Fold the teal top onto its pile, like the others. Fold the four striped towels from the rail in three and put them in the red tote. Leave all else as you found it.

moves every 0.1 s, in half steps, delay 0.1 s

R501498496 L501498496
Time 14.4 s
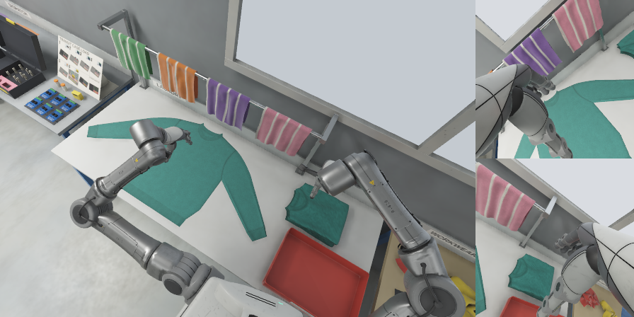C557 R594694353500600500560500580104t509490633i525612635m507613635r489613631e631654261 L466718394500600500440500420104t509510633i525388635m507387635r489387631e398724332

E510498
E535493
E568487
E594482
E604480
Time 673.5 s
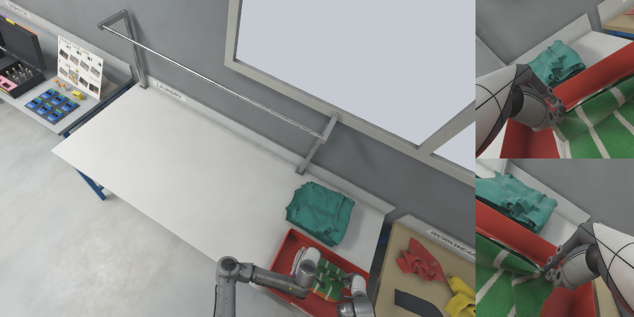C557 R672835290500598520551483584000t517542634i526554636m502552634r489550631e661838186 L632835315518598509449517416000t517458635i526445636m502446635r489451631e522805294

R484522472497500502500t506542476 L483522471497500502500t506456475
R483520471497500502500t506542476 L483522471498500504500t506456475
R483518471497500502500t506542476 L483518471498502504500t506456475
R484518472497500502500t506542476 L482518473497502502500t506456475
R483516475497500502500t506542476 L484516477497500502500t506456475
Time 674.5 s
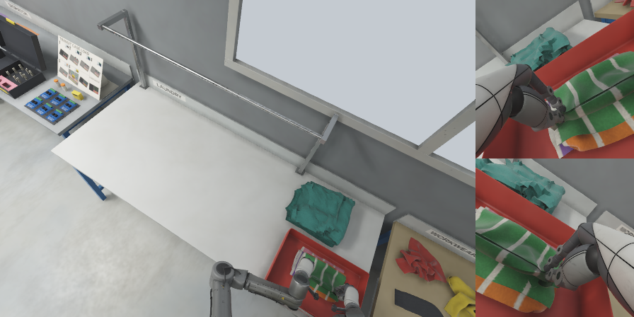C557 R664844279498599516552488585000t517542634i526554636m502552634r489550631e656844175 L625844304515599505448512415000t517458635i526445636m502446635r489451631e516811290

Rt506542476 Lt506456475
R501498497t506542476 Lt506456475
R498500492t506542476 L496500493t506456475
R493504488t506542476 L495504487t506456475
R491508484t506542476 L490506483t506456475
R490508483t506542476 L489508481t506456475
R490506483t505537481i493479489m503491495r500503500 L490506483t505462480i493522489m503510494r500497501
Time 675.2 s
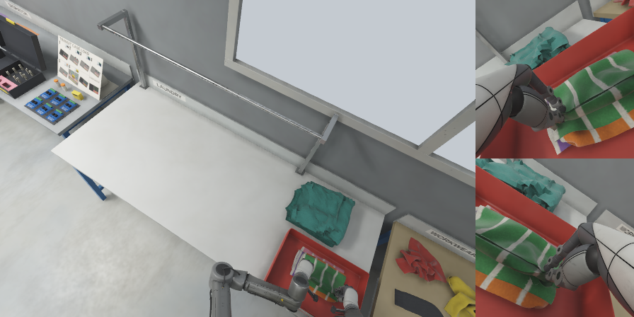C557 R664845277498599516552488585000t517542634i526554636m502552634r489550631e655845173 L624845302516599505448512415000t517458635i526445636m502446635r489451631e515813289

R492502486t502523492i496489495m503497498r500504500 L492504486t503477491i496512495m504505497r500495501
R494502490t500504499i499506501m503504501r500508501 L494502490t500496499i498498499m503497500r500490500
R494500490t500500501i499504500m502504501 L494500490t500499500i499495500m502496500r500495500
R494500490t500498500i499503499m502506501r500506500 L494500490t500501500i498496499m502496500r500494500
R495500491t500499500i499500498m501502500r500501500 L495500491t500500499i499499499m502498500r500499500
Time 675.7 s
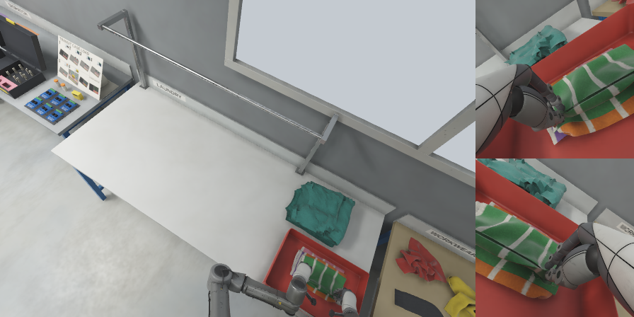C557 R662847274498599516552488585000t517543635i525560637m506557635r489557632e654847170 L622847298515599505448512415000t517458635i525441636m505442636r489443631e514814288

R495500491t500497499i499502498m500505499r500503500 L495500491t500503500i499498499m501496500r500496500
R495500491t500500499i500500499m499500500r500501500 L495498491t500501500i501500500m500499500r500499500
R494498490t500497500i501503501m500503500r500504500 L494498490t499504500i501497500m499497500r500495500
R494498490 L494498490t500501500i501500500m499500500r500498500
R493498488t499494501i500505501m500505500r500506500 L493500488t499504500i500496500m500496500r500495500
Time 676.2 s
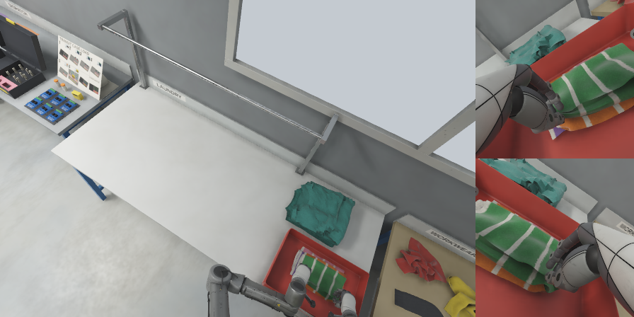C557 R660847272498599516552488585004t517541634i525561635m506561636r489561631e653847169 L621847296516599505448512415005t517460634i525439635m507439635r489439631e513815287

R491498484t500498500i500502500m500501500r500501500 L491498484t500501500i500499500m500499500r500499500
R489498481t500497500i500503500m500503500r500503500 L489498481t499504500i500496500m500496500r500497500e496498500
R488498479t500501500i500499500m500499500r500499500 L488498479t500501500i499500500m500499500r500500501
R487498477t500497500i500503500m500503500r500503500 L488498479498500501500t499504500i500496500m500497500r500496500
R487498477498500501500t500500499i499500500m499500500r500500499 L487496477t500501500i500499500m500499500r500499500
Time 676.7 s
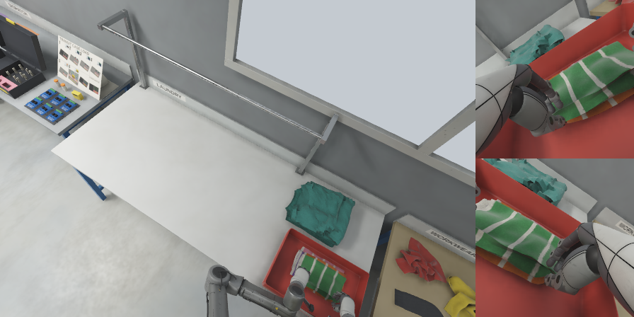C557 R658847268498599516552488585013t516536635i525565636m507565635r489566631e651848166 L618847292516599505448512415013t516464634i525435635m506435635r489435631e511816287

R488496479t499496500i500503500m500504500r500504500 L488496479t499503500i500496500m500497500r500496500
R489496481498500501500t500499500i500500499m500501500r500501500 L489498481t500500499i500499500m500499500r500499500
R491498484t499496500i500503500m500504500r500504500 L491498484499500503500t499503500i500497500m500496500r500496500
R494496490t500499500i500501500m500501500r500501500 L494496490t500501500i500500501m500499500r500500499
R499486494t499497500i500504500m500503500r500504500 L494484494500500500500t499504500i500497500m500496500r500497500
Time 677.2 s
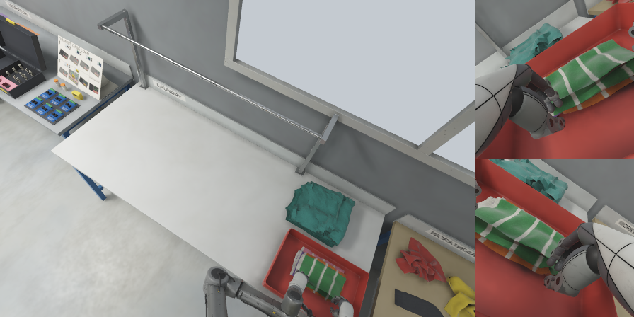C557 R655846263497599515552489585018t516533634i525567635m506568635r488568631e650850163 L615846288515599504448511415018t516466634i525432635m506432635r489431631e510817286

R501472495502500499500t500499500i500501500m500501500r500501500e514494513 L495470499501500497500t500501500i500499500m500500499r500499500
R506450494504498500500t499496500i500504500m500504500r500504500 L493450504504500495500t499504500i500496500m500497500r500496500
R509430495508498498500t500499500i500501500m500501500r501500500 L491432505507500496500t500501500i500499500m500499500r500499500e501470522
R510418494509500495500t499497500i500504500m500503500r500503500 L490420506507500496500t499504500i500496500m500496500r500496500e503464526
R512416493509500495500t500499500i500501500m500501500r500501500 L490414506506500494500t500501500i500499500m500499500r500500501e502464524
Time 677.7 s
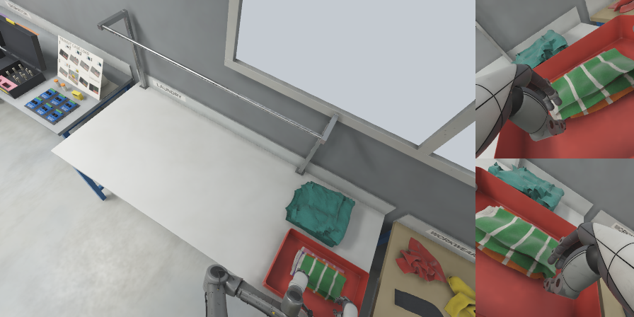C557 R656837262498598518551486585026t515530634i525571635m506572635r489572631e653848166 L614837288517598506448514416026t515471634i525428636m506428635r489427631e510814288

R512424493508500498500t499496500i500504500m500504500r500504500 L490424506506500494500t499503500i500497500m500497500r500497500e502468520
R508440493506500499500t499494500i500506500m500506500r500506500 L492440502507500496500t499506500i500494500m500494500r500494500e503474517
R504462495t499494500i500506500m500506500r500506500 L496462500
R501484497 L498484501
L499496498
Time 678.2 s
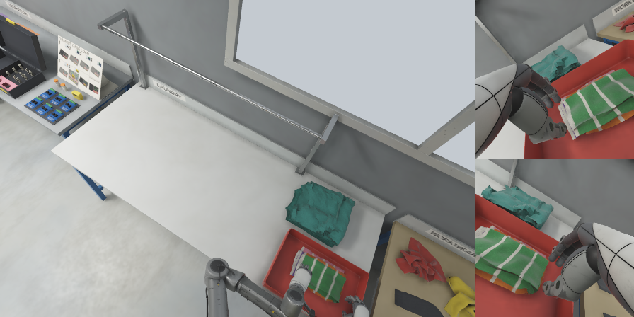C557 R659820261500597524551479583038t514524634i525578635m506578635r489579631e657844174 L612819290521597512449521416038t514476634i525422635m506422635r489421631e510806293

Rt500499500
hold
hold
R506494494502500499500t500498500i500502500m500502500r500502500 L495494503502500499500t500502500i500498500m500498500r500498500
R512488493r500501500 L490488506t500501500i500499500m500499500r500499500
R516484491503500498500t499495500i500505500m500505500r500504500 L484484509503500498500t499504500i500496500m500496500r500496500
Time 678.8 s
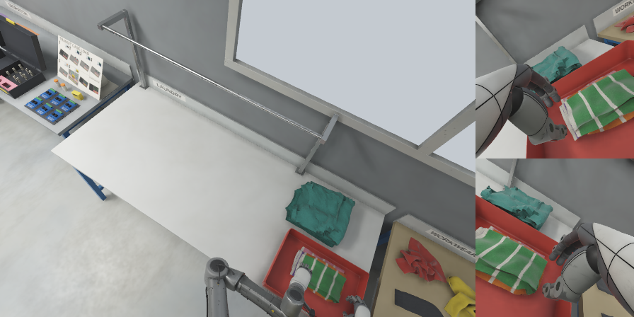C557 R660819261500597525551479583043t514521634i525580635m506580635r489581631e658844175 L611818291521597512449522417043t514479634i525420636m506420635r489419632e510806293

R516482488505500497500t500499500i500501500m500501500r500501500 L483484510503500498500t500501500i500499500m500499500r500499500
R518482487t499496500i500503500m500503500r500504500 L481484511503500498500t499504500i500496500m500496500r500496500
R521480488502500496500t500499500i500501500m500501500r500502500 L479482512505500497500t500501500i500499500m500499500r500499500
R523480487504500495500t499496500i500505500m500504500r500505500 L480480514505500497500t499504500i500496500m500496500r500496500
R523480487505500497500t500499500i500501500m500501500r500501500 L478478515505500497500t500501500i500499500m500499500r500499500
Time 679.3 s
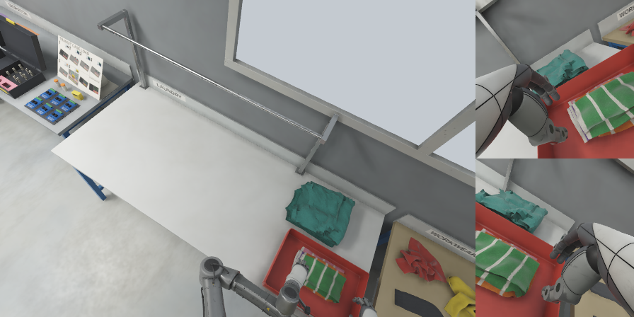C557 R665814259503596527550475583051t513517634i525584635m507584636r489585631e661842173 L606814294523596515450526417049t513482634i525416636m507416635r488416631e504804294

R524480486505500497500t499496500i500504500m500504500r500503500 L477478513t499504500i500496500m500496500r500496500
R523480487505500497500t500499500i500501500m500501500r500501500 L477480513505500497500t500501500i500499500m500499500r500499500
R523480487505502497500t499496500i500504500m500504500r500504500 L479480512505500497500t499504500i500496500m500496500r500496500
R523480487t500499500i500501500m500501500r500501500 L480480514505500497500t500501500i500499500m500499500r500499500e469480502
R520480486503500498500t499496500i500504500m500504500r500504500 L480482514t499504500i500496500m500496500r500496500
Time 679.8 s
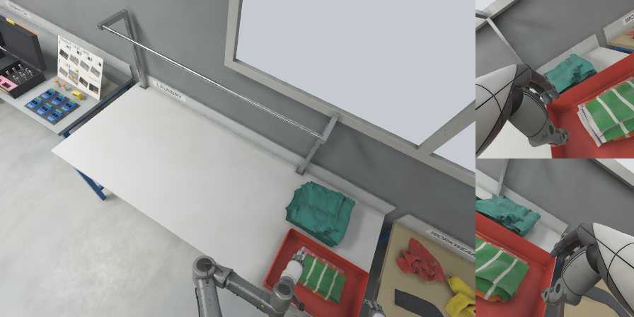C557 R671809256505595532550470581059t512513634i525589635m507589636r489589631e665841171 L601809298526595519450530419058t513486634i525412636m507412635r488411632e497801294

R518482487505500497500t500499500i500501500m500501500r500501500 L481482511503500498500t500502500i500499500m500499500r500499500
R517484490505500497500t499496500i500504500m500504500r500504500 L483484507503500498500t499505500i500496500m500496500r500496500
R516486491t500498500i500501500m500501500r500501500 L486486508503500498500t500502500i500499500m500499500r500499500
R514488492502500499500t499495500i500504500m500504500r500505500 L489488509503500498500t499504500i500495500m500496500r500496500
R509490492t499493500i500507500m500507500r500507500 L490490506t499506500i500493500m500493500r500493500
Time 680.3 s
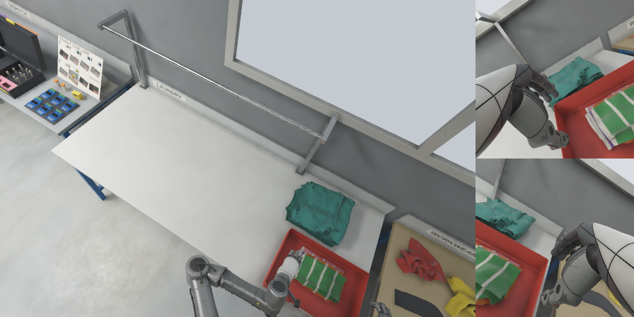C557 R676805253507594535549467580066t512510634i525592635m507592635r489592631e668840169 L597805302528594522451533420065t512490634i525409636m507408635r488408632e490796294

R504494495502500499500t499491499i500510500m500510500r500510500 Lt499509499i500490500m500490500r500490500
Rt498490499i500511500m500511500r500510500 Lt498511499i500490500m500489500r500489500
Rt498489500i500510500m500511500r500510500 Lt498511500i500490500m500489500r500489500
Rt498489499i500507500m500511499r500511500 Lt498511499m500489500r500490500
Ri500505500m500507500 Lt499507499i500494499r500493500
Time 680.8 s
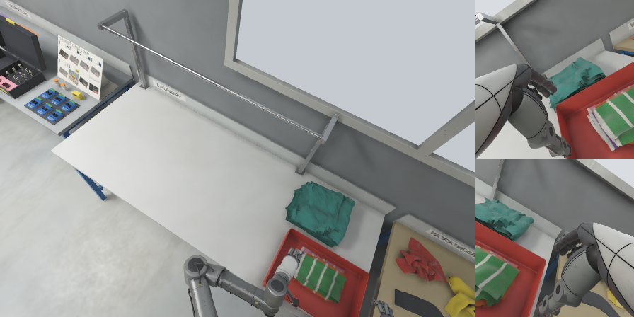C557 R677804253507593535549466580097t509494634i525608635m507607636r488608631e669840169 L596804303528593522451534420096t509505634i525393636m507393635r488392632e488796293

Ri500504499 Li500496499 B496500500
B485500499
Ri500501500 B471500499
B457501498
B447501498
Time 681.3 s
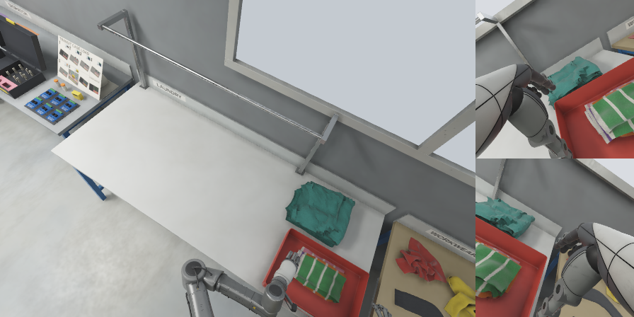C557 R673805246507593535549466580104t509490633i525613635m507613636r488613631e666840163 L592805296528594522450534420104t509510633i525388635m507388635r488387632e485796288

B441501497
B439501497
B441501498
B448500498
B459500498
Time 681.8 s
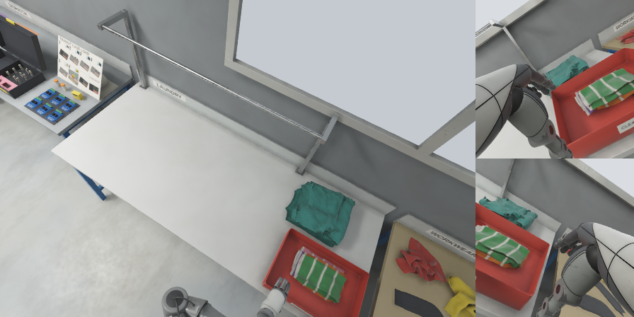C557 R657804218508593535550466580104t509490633i525612635m507613636r488613631e650840136 L577804268528593522450534420104t509510633i525388635m507388635r488387632e471796263

B472500499
L503502505500500500500 B486500500
hold
hold
hold
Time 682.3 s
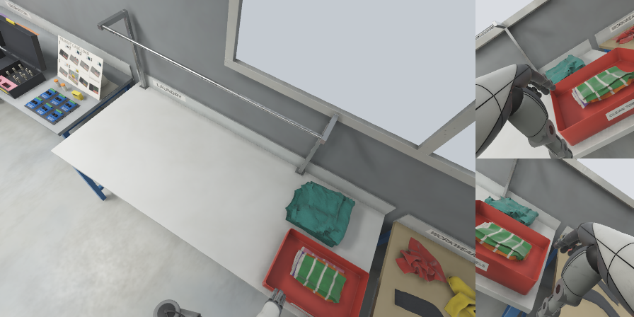C557 R653804210508593535550466579104t509490633i525612635m507613636r488613631e643840125 L572805260528593522450534421104t509510633i525388635m507388635r488387632e464796252

hold
hold
hold
R500500500
hold
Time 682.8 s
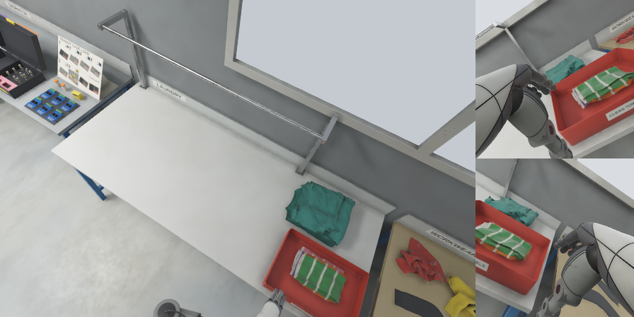C557 R653804209508593535550466579104t509490633i525612635m507613636r488613631e643840125 L572804260529593522450534421104t509510633i525388635m507388635r488387632e464796252

hold
hold
hold
hold
hold
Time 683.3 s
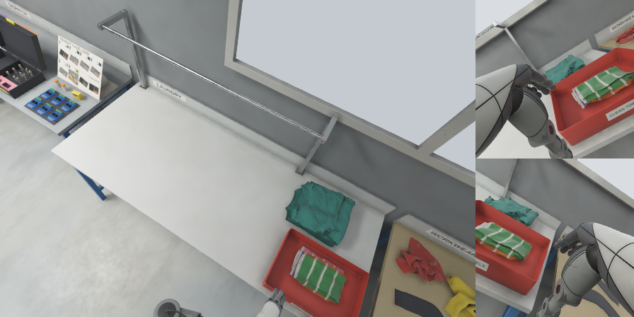C557 R653804209508593535550466579104t509490633i525612635m507613636r488613631e643840125 L572804260528593522450534421104t509510633i525388635m507388635r488387632e464796252

hold
hold
hold
hold
hold
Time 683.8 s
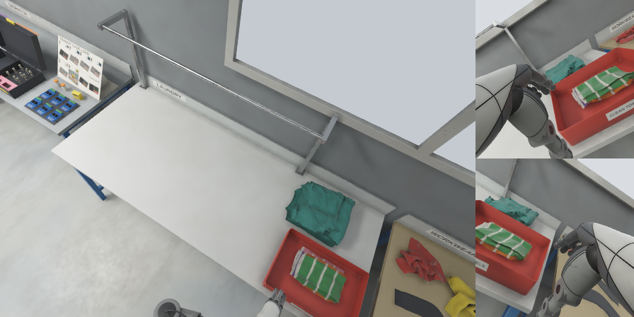C557 R653804209508593535550466579104t509490633i525612635m507613636r488613631e643840125 L572804260528593522450534421104t509510633i525388635m507388635r488387632e464796252

done
